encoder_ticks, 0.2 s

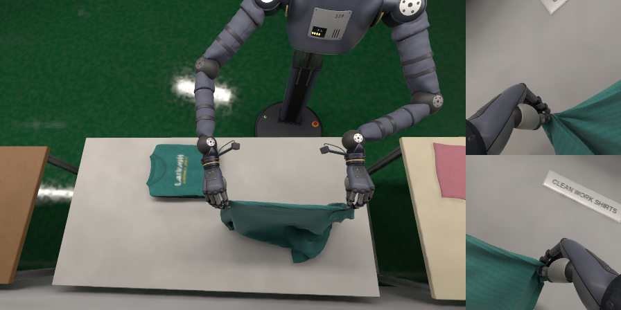R joints 54 39 -54 63 119 -9 -49, 780 -252 1188, 60 39 -70, 71 14 69, 0, tips 16 44 125, 21 55 127, 3 49 126, -13 47 122, -28 48 109. L joints 52 33 -68 95 -20 -67 87, 704 167 1188, 68 10 -72, -70 -19 -69, 0, tips 14 -39 125, 21 -52 126, 3 -48 125, -12 -47 122, -28 -49 110. Torso joints 925. Base. Camera 909 -145 2107, -32 -12 -94, -19 98 -6
2659,2494,1434,2761,3408,1941,1495,0,16,44,125,21,55,127,3,49,126,-13,47,122,-28,48,109,2645,2422,1277,3124,1824,1289,3040,0,14,-39,125,21,-52,126,3,-48,125,-12,-47,122,-28,-49,110,925,0,0,2048

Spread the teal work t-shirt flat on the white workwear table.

2630,2567,1368,2851,3397,1988,1564,0,21,83,102,19,30,115,5,37,119,-13,47,122,-28,48,109,2595,2438,1267,3185,1821,1247,3049,0,20,-81,102,19,-27,114,5,-39,120,-12,-47,122,-28,-49,110,924,0,0,2048
